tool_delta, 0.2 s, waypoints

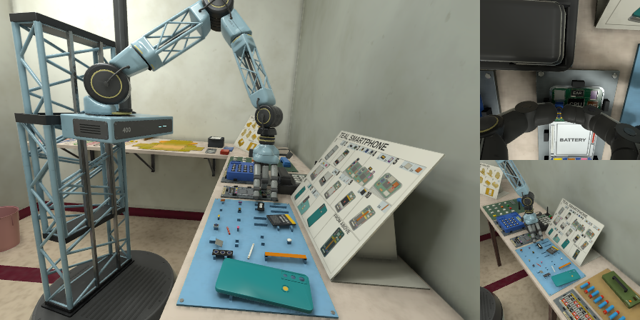R 109 298 832, 0 100 -3, -5 -3 -100, 4, tips 0 -16 158, 30 116 164, 0 11 160, -30 116 164. Camera 314, 1 22 97, 100 -6 0

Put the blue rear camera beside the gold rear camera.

R500501502500500500497t500501500i500500500m500499499r500500500
